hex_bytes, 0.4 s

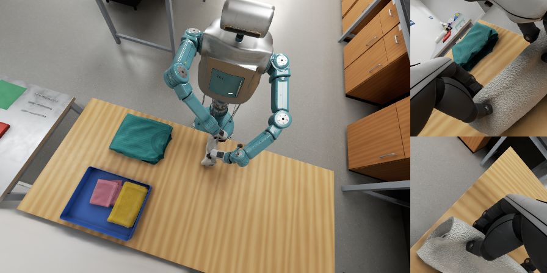R 156 973 369, -15 99 4, 95 15 -26, 8, tips 14 32 124, 22 54 125, 4 55 126. L 121 972 246, -15 99 4, 95 15 -26, 7, tips 16 -32 125, 22 -54 126, 4 -54 125. Base. Camera 1887, 7 93 36, 100 -7 0

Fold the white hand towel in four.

7FC8237FC80A800801FF9800800800800800800800800800804824803800800800FFF800800800800800800800800800800800800
